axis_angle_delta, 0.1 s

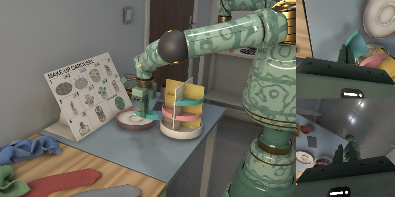R 335 -398 1081, -1 -1 -100, -78 -63 2, 18. L 491 190 909, 0 0 -100, -10 -100 0, 4. Base. Camera 33 1161 1440, 38 -84 -40, -90 -43 3

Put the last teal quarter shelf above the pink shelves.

right position: 0.0 0.0 0.0
left position: 0.7 -2.0 2.2; rotation: -0.01 -0.03 -1.00 16.0; gripper: 0.0
base: 0.0 0.0 0.0
